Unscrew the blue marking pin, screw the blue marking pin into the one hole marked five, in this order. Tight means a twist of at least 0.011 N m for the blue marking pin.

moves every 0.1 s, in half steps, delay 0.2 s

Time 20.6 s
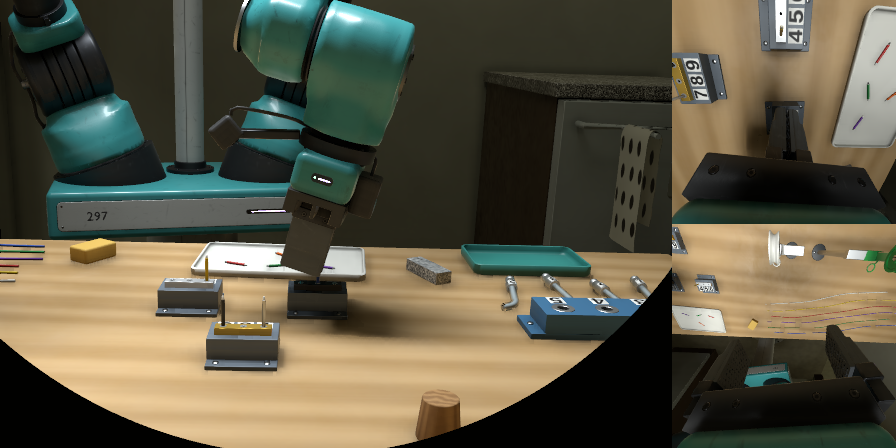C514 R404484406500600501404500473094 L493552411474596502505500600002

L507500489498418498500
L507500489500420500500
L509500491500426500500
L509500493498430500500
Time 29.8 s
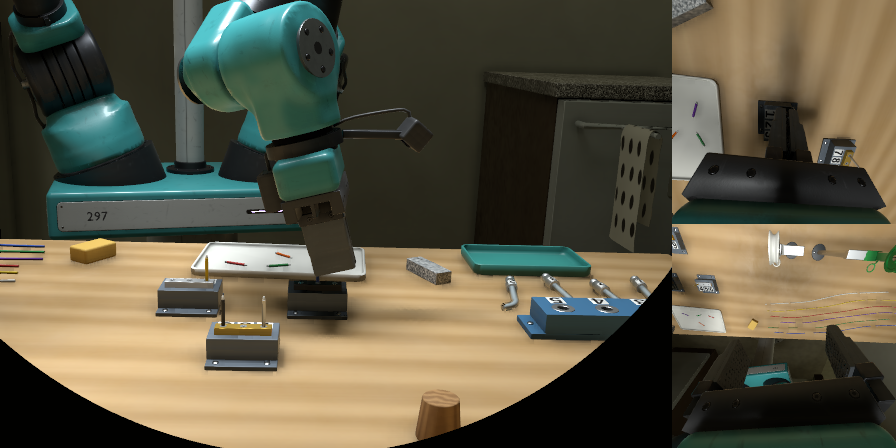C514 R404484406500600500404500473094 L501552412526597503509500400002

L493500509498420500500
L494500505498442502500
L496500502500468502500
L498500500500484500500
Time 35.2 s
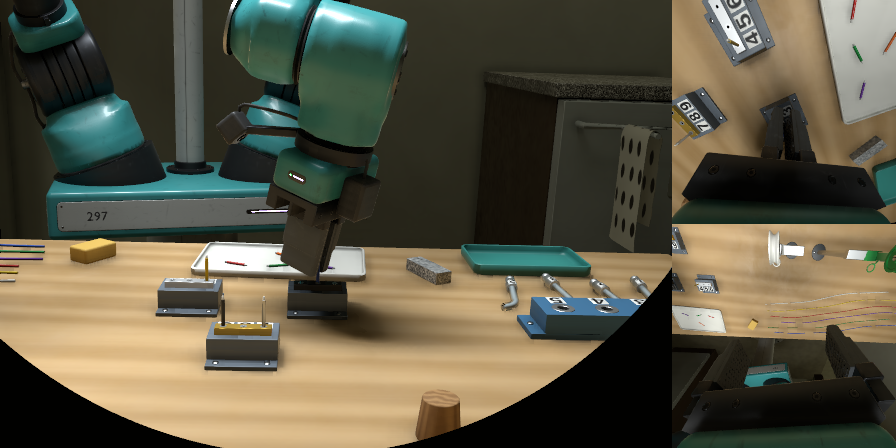C514 R404484406500600501404500473094 L493552413478597513548500588003

L499500488500414500500
L501498488500414500500
L501498490500416500500
L503498490500416500500
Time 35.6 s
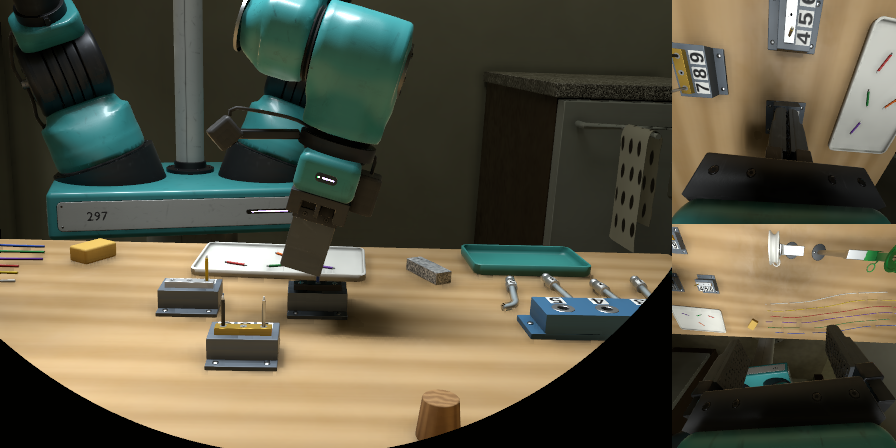C514 R404484406500600501404500473094 L493552411474597498490499599002

L505498491500418500500
L507498491500420500500
L507498493500424500500
L508498495500428500500
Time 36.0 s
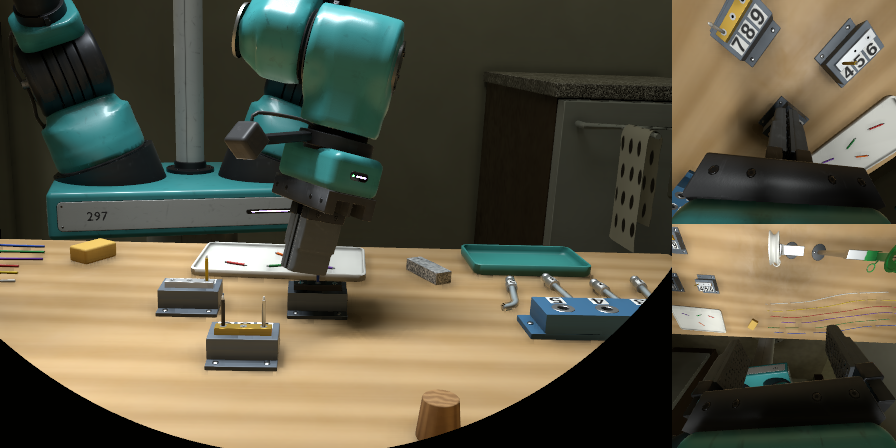C514 R404484406500600501404500473094 L494552408480597483434500575002

L508498497500430500500
L508500499500432500500
L508500499500432500500
L508500501502432500500
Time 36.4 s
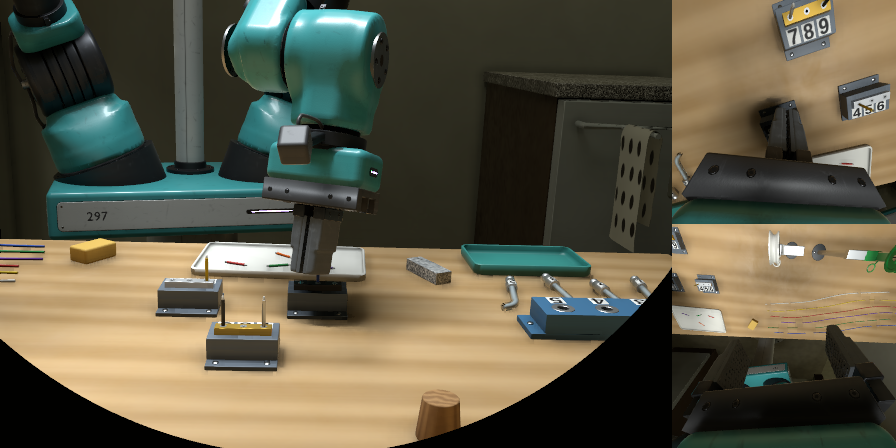C514 R404484406500600501404500473094 L495552407492596475405500531002

L508500503502432500500
L508500503500430500500
L509500505500426502500
L509500507500422502500
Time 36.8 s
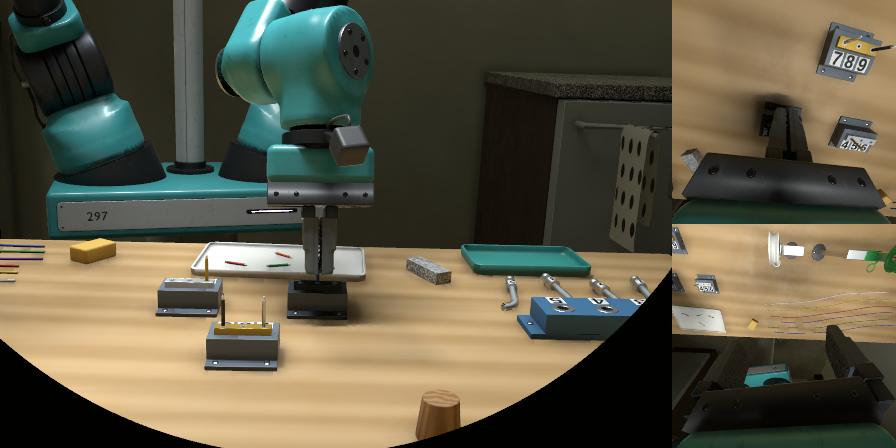C514 R404484406500600501404500473094 L497552407505596474402500480002

L509500509500420500500
L507500509500416500500
L505500512502414500500
L505500512502414500500
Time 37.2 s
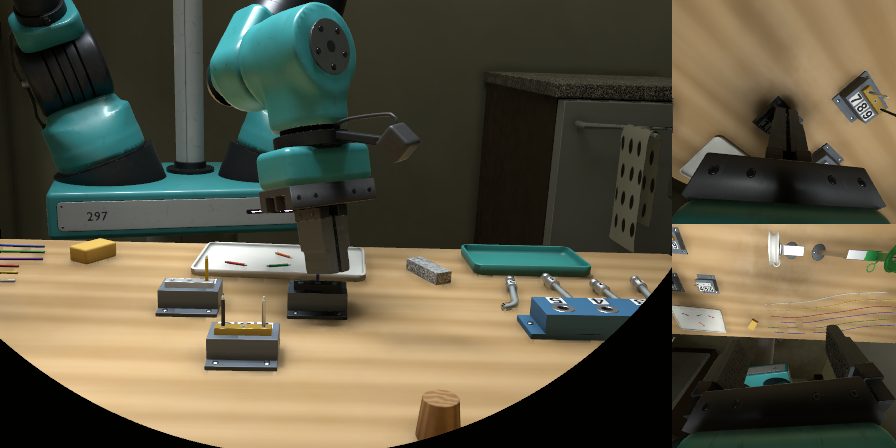C514 R404484406500600501404500473094 L500552409519596481431499427002

L503500512500414502500
L501500514500412500500
L497500514500414500500
L497500512500414500500
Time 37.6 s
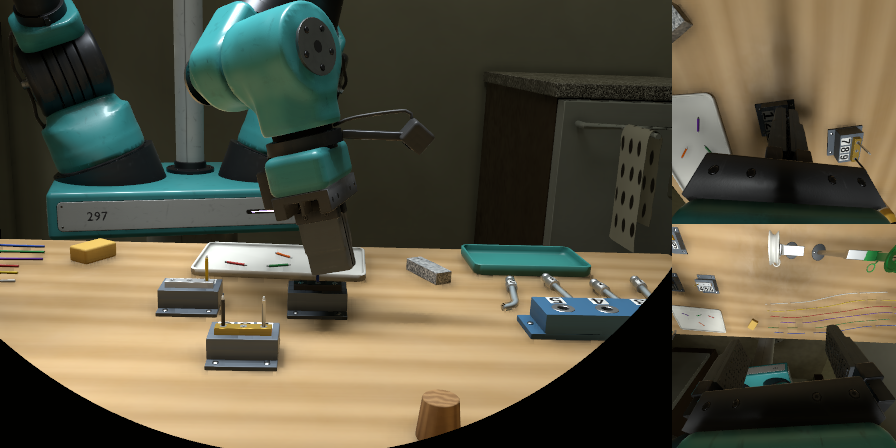C514 R404484406500600501404500473094 L501552411526597497491499400002

L495500513500416500500
L493500511500418500500
L493500509500438500500
L495500507500464502500
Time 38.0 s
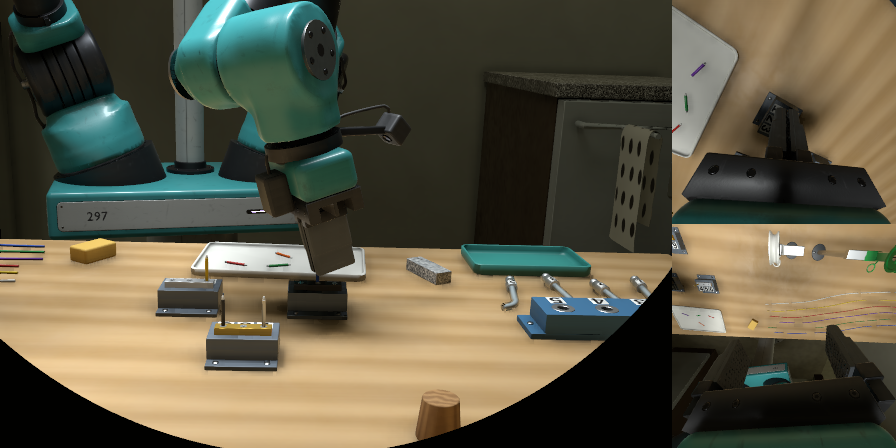C514 R404484406500600500404500473094 L500552413524597511546499411002

L496500504502482502500
hold
hold
hold
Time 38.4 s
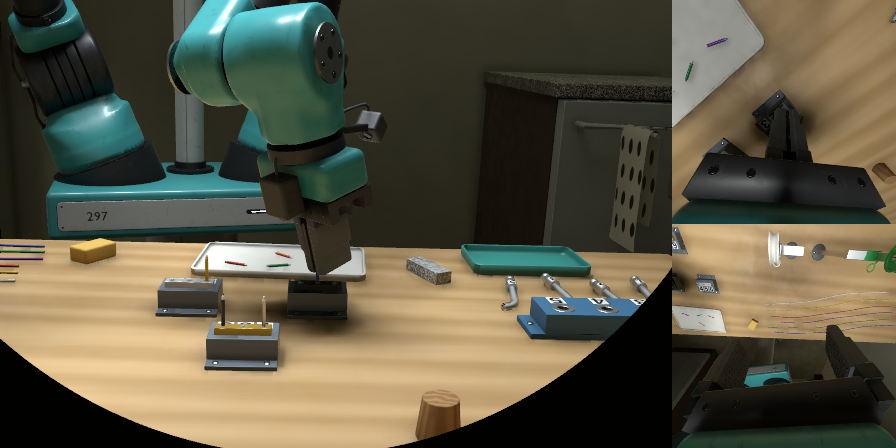C514 R404484406500600501404500473094 L499552414520597517567499426002

L500500500500514500510
L502500498500530500507
L504500496502556502500
L505500491502576500500
